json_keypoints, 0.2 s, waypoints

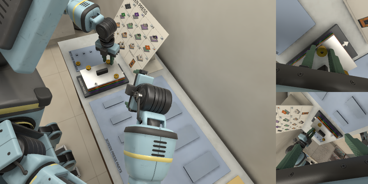R 459 -225 1100, 20 66 -73, -60 -50 -62, 110. L 528 80 923, 0 0 -100, 50 -87 0, 32. Base. Camera 219 -501 1631, 39 39 -83, 81 -58 10
{"right": {"points": [435.0, -303.6, 1187.6, 497.8, -192.2, 1140.4, 419.6, -257.5, 1060.2]}, "left": {"points": [527.6, 80.5, 1042.8, 540.8, 57.7, 922.9, 514.8, 103.1, 922.8]}, "base": [0.0, 0.0, 0.000]}

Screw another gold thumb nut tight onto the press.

{"right": {"points": [434.9, -303.9, 1187.8, 497.7, -192.4, 1140.6, 419.5, -257.8, 1060.4]}, "left": {"points": [527.6, 80.4, 1043.8, 549.5, 65.9, 923.9, 506.0, 94.9, 923.8]}, "base": [0.1, 0.0, 0.000]}
